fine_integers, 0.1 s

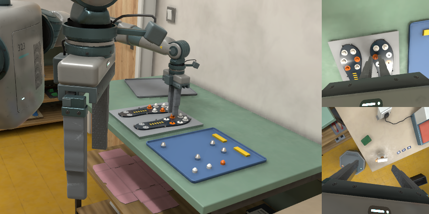R 393 -455 321, 0 0 -100, 0 -100 0, 128. L 519 490 45, 0 0 -100, 57 -82 -1, 21. Base. Camera 503 -920 595, -2 93 -36, 100 5 7
39345,-45498,32115,-31405,-1,32,12800,51892,48956,4494,-29908,-9432,33,2088,0,0,0

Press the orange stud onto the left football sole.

39346,-45500,32105,-31404,-2,24,12800,51919,48917,4913,-29916,-9430,36,0,-8,8,-2
